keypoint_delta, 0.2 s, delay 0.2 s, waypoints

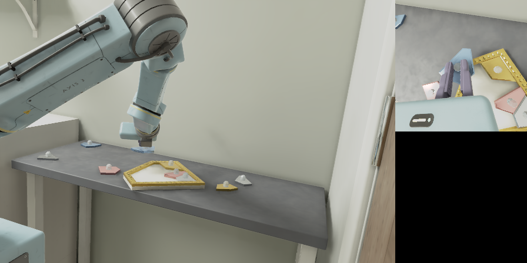R -131 247 948, -7 66 75, 100 0 8, 14. Camera 329, 2 20 98, 100 -9 0

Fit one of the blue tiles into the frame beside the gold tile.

R550499487465501483434501492
